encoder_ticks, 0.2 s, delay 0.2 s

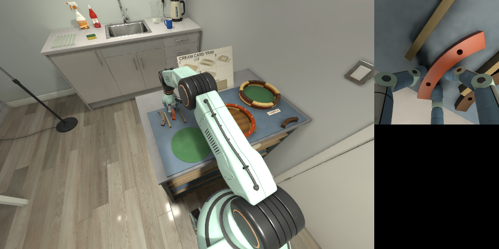R joints -4 61 53 0 61 -95, 664 47 27, 0 1 -100, -15 99 1, 28, tips 0 -25 146, 17 11 146, -17 11 146. Torso joints 311. Base. Head -22 53. Camera 38 182 696, 56 -23 -80, -37 -93 0
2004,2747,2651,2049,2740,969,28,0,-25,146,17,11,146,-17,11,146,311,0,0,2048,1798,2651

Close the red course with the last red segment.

2008,2710,2677,2050,2751,987,13,0,-21,145,16,9,145,-16,10,145,311,0,0,2048,1798,2651
